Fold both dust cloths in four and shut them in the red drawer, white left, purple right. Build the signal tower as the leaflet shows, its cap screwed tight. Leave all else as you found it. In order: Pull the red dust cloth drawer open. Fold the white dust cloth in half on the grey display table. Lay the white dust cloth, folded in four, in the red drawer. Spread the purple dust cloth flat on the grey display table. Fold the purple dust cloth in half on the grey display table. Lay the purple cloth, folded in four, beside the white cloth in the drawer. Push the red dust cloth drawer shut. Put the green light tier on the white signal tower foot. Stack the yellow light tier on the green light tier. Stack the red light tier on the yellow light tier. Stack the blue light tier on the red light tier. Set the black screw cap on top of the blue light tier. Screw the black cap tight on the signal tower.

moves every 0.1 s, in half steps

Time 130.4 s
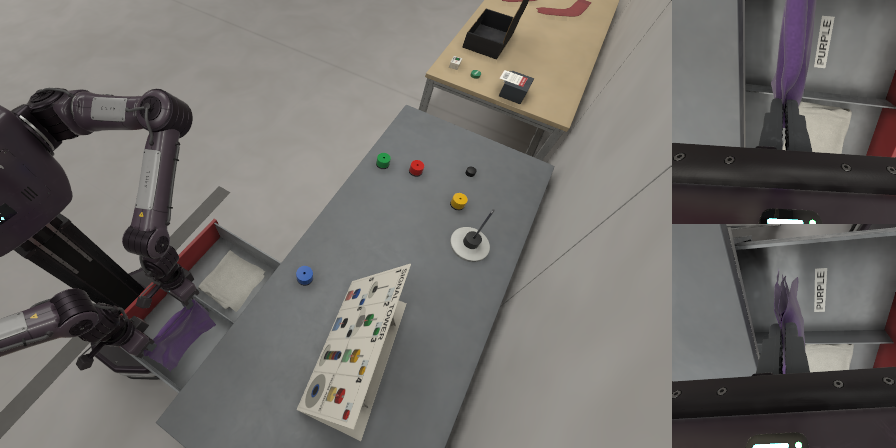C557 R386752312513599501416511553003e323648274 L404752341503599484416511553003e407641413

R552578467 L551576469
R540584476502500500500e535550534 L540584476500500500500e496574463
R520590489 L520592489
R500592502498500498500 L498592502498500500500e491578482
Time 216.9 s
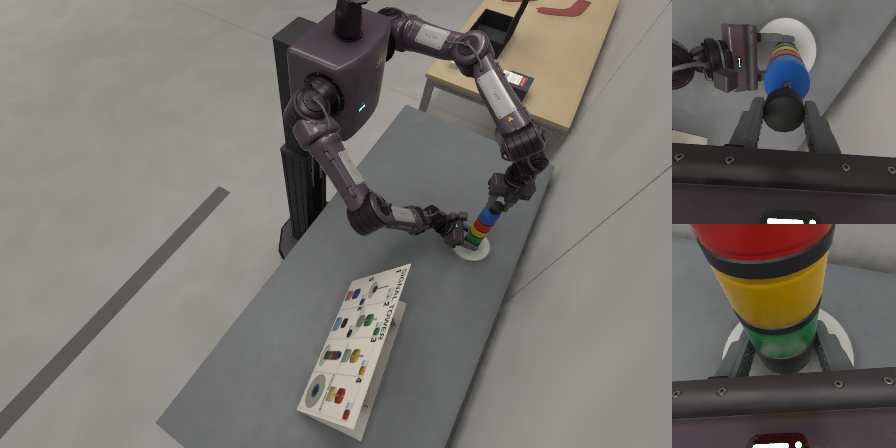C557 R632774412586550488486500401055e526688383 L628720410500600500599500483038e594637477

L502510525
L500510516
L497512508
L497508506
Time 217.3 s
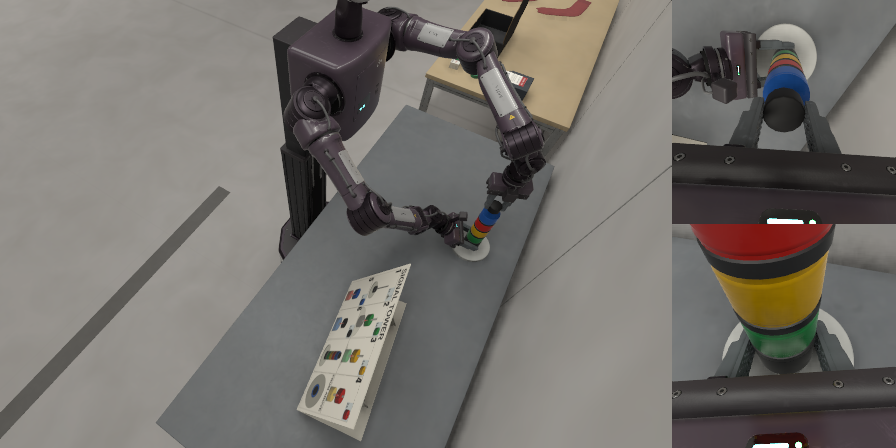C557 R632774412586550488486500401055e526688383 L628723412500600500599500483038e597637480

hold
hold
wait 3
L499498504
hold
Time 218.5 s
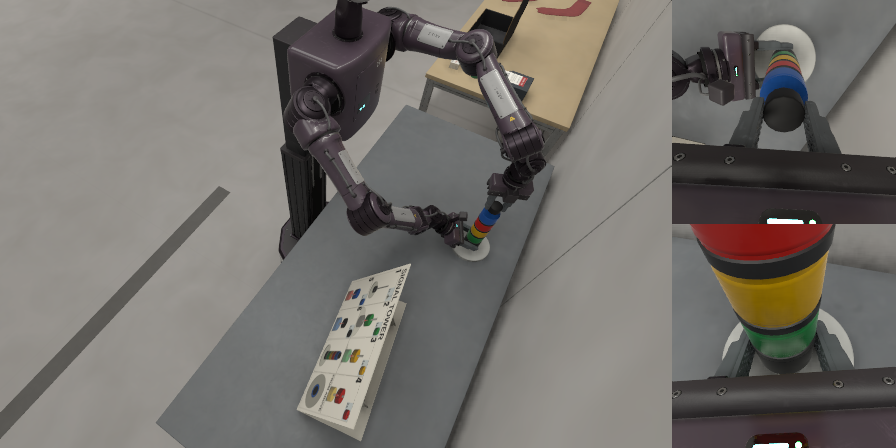C557 R632774412586550488486500401055e526688383 L629724412500600500599500483038e597638480

L499506506
L497508506
L497508504
L499506504
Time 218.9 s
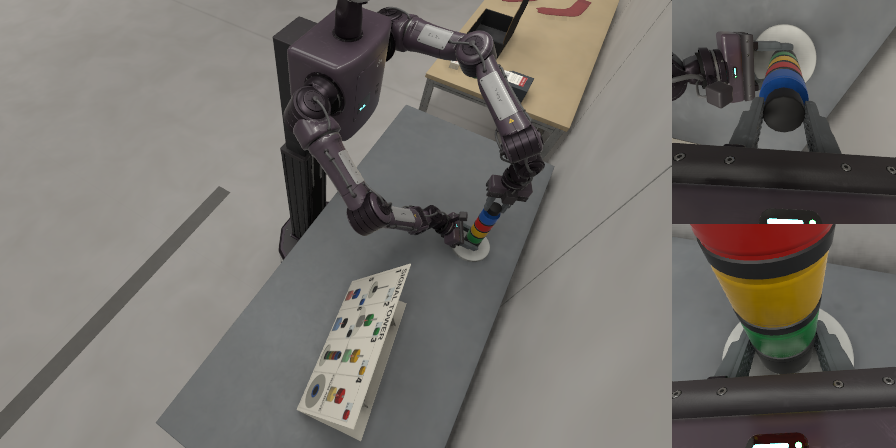C557 R632774412586550488486500401055e526688383 L629726412500600500599500483038e598639480

L499506506
L497504506
hold
hold
L497500506500520500500
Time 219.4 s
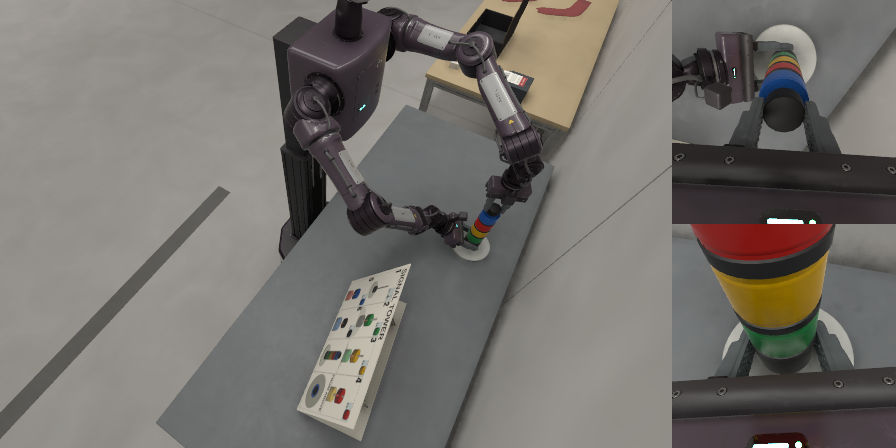C557 R632774412586550488486500401055e526688383 L629726412500600500599500483038e598640480

L497500506500558500500
L497502506500584500500
L497502506500592500500
L497502506500592500500
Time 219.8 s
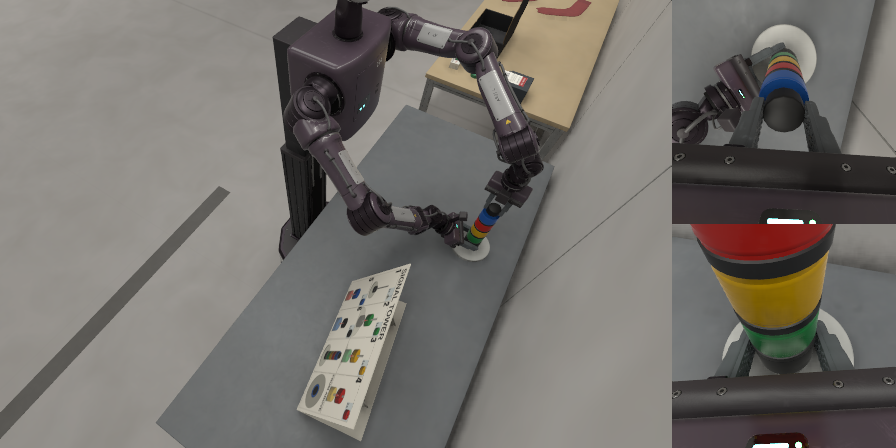C557 R632774412586550488486500401055e526688383 L629726412500600500575500433038e597636480

L497502506500592500500
L497502506500592500500
L497502506500592500500
L497502506500584500500
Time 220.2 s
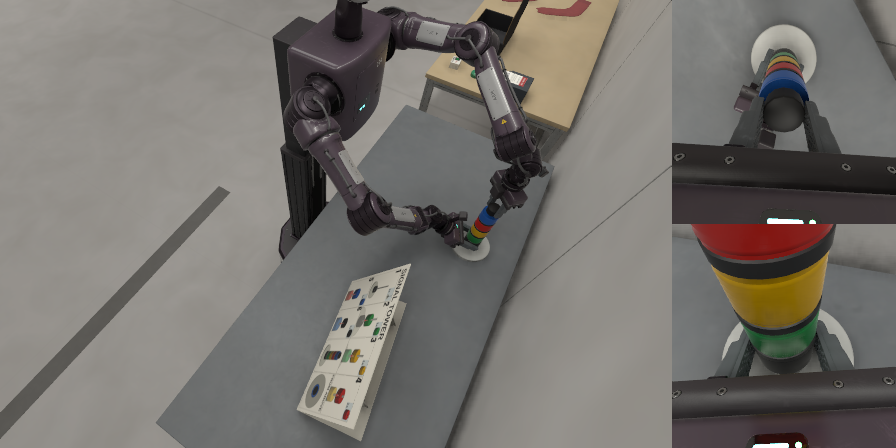C557 R632774412586550488486500401055e526688383 L629726412500600500513500401038e595632480

L497502506500550500500
hold
hold
L499498504
hold
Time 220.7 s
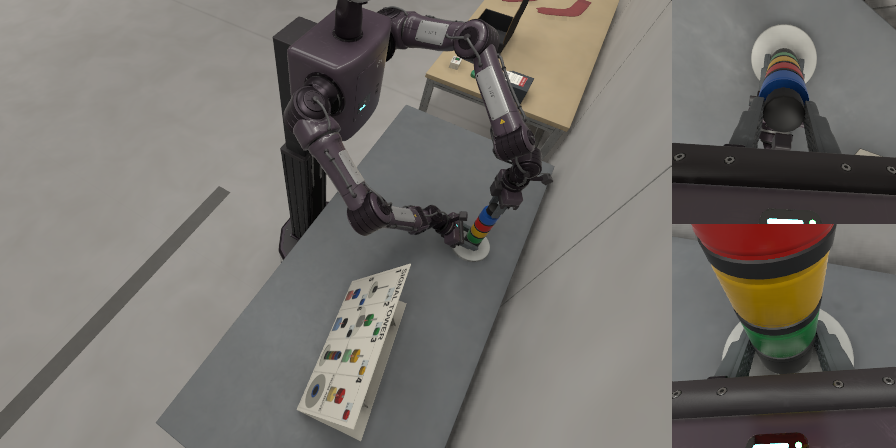C557 R632774412586550488486500401055e526688383 L629726412500600500491500400038e594631480

hold
hold
L499498504500500500512
hold
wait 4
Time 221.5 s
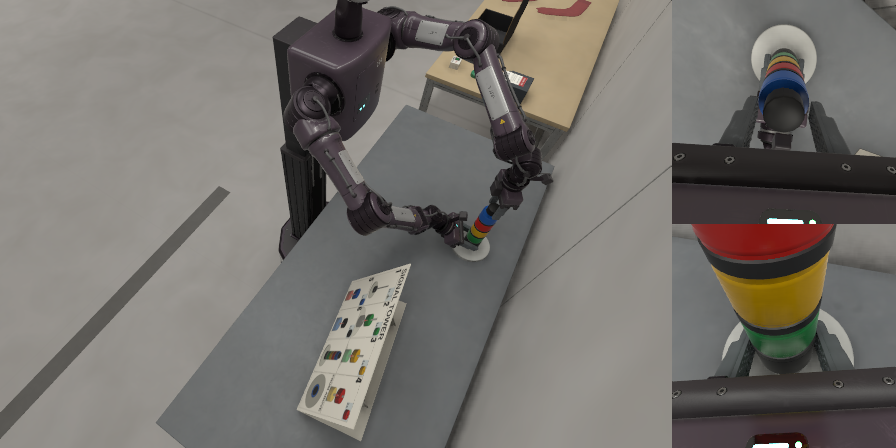C557 R632774412586550488486500401055e526688383 L629726412500600500491500400050e594631480

L497500504500496500500
L497500504500462500500e509530497
L497502506498422500500e517552496
L498502510500404500500
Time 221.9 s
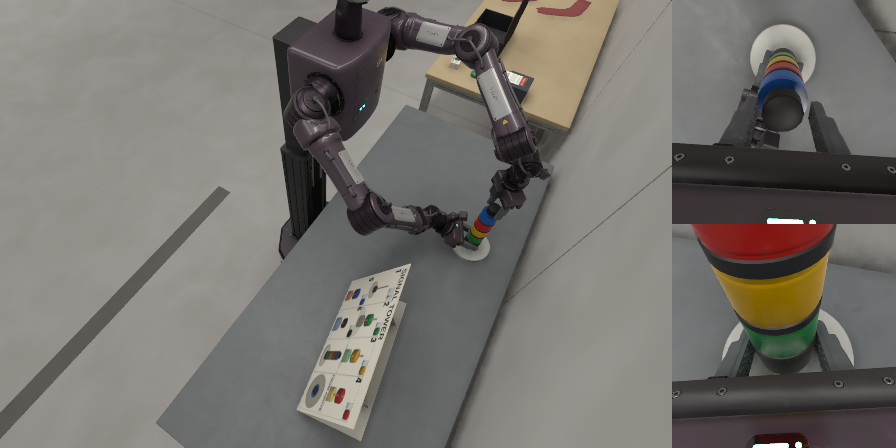C557 R632774412586550488486500401055e526688383 L629726412500600499521499402050e597636480

L498500510502402500500
L499500506500402500500
L497500504500402500500
L497500506500402500500e494520489
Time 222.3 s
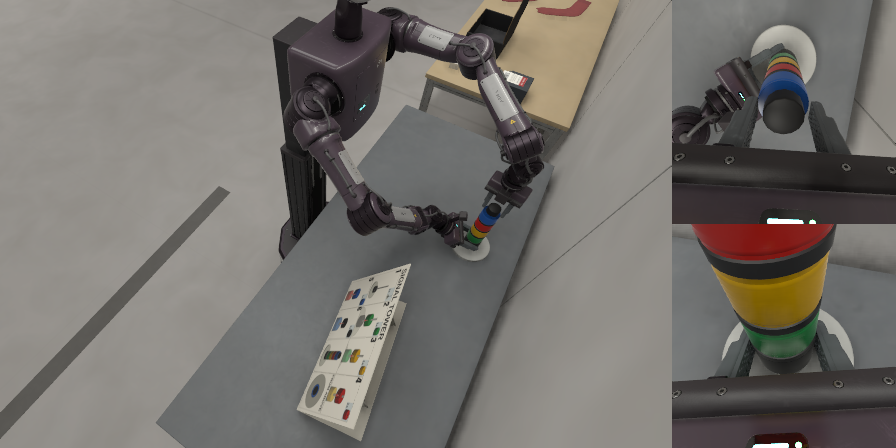C557 R632774412586550488486500401055e526688383 L630727412500600500583500444050e598642480

L495500505500402500500e495508493
L497500506500402500500e497504495
L499498506500402500500e493502493
L499498506500402500500
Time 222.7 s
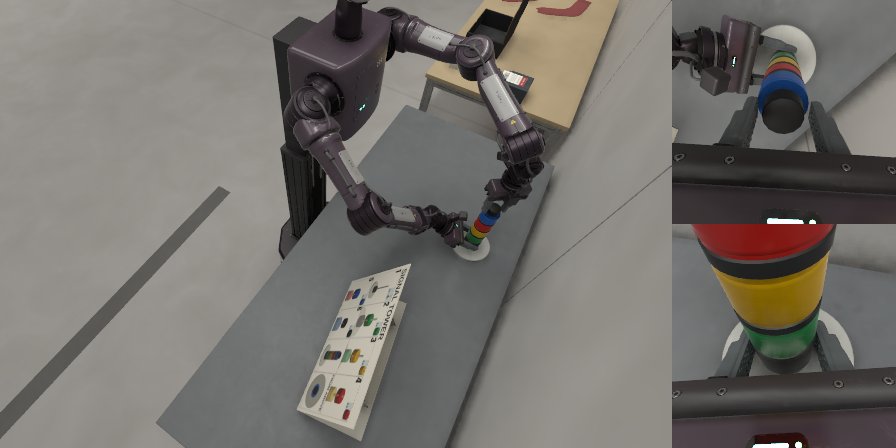C557 R632774412586550488486500401055e526688383 L630727413500600500599500517050e598642480

L497498504500402500500e493510491
L497500506498402500500e498502498
L497498506498402500500e495500495
L497500506500400500500
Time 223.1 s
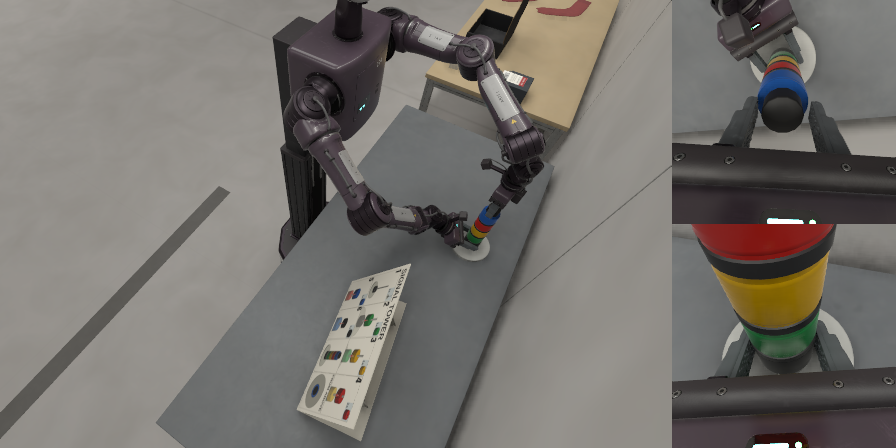C557 R632774412586550488486500401055e526688383 L629727413500600500560500580050e598642480

L497498504500406500500
L497500506500440500500
L499500508500478500500
hold
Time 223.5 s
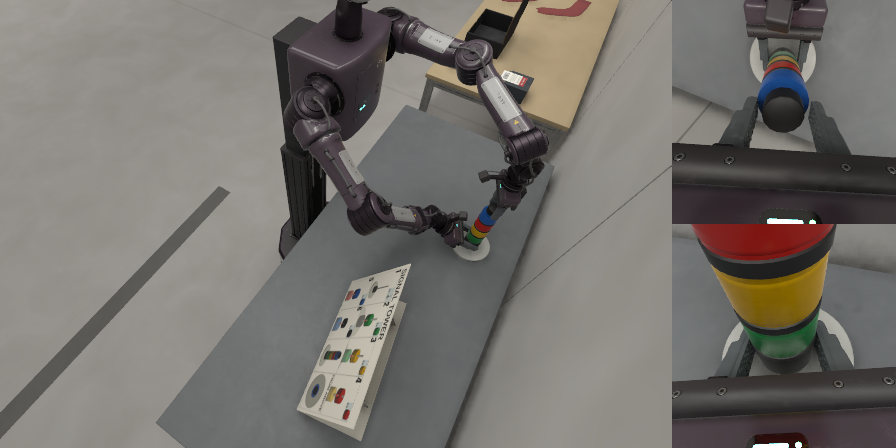C557 R632774412586550488486500401055e526688383 L629727412500600501517499598050e598645479

L497498506498500500460
L497498506498500500460
L499498506500502500460
L497498504500502500460
